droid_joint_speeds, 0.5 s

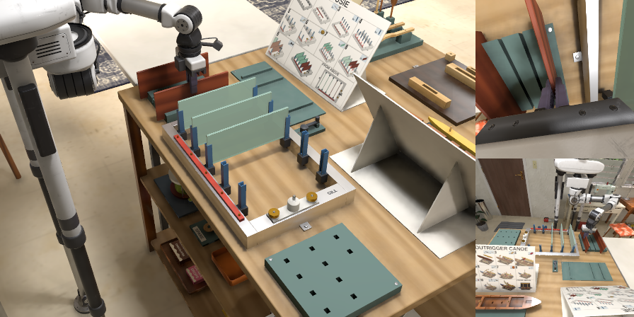R joints -78 98 90 130 84 85 -51, 596 80 86, 0 0 -100, -2 -100 0, 5. Torso joints 609. Base. Camera 12 -1184 992, 38 65 -65, 86 -51 0

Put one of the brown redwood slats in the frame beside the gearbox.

[-0.02, 0.14, -0.33, -0.06, -0.31, 0.17, 0.04, 1.00, -0.003, 0.000, 0.000, 0.000]
